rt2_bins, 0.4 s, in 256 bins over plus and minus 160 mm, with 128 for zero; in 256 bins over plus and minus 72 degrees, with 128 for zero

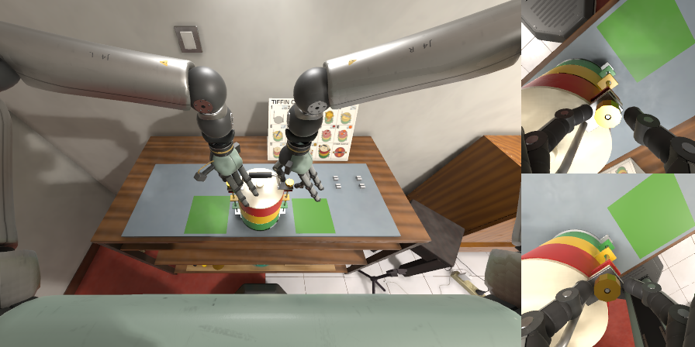R 459 -96 233, -1 0 -100, -50 -86 0, 31, tips 0 -25 145, 23 93 137, 0 23 147, -23 97 134. L 456 98 233, 0 0 -100, 67 74 0, 30, tips 0 25 145, 23 -96 135, 0 -23 147, -23 -91 138. Base. Head 0 52. Camera 131 0 697, 61 0 -79, 0 -100 0

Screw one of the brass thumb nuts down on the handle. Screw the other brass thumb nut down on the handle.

0 128 128 128 128 128 129 198 128 128 128 128 128 128 128 126 127 128 130 126 128 128 128 128 128 129 200 128 126 128 128 127 127 128 130 128 128 127 127 128 128 128 128 128
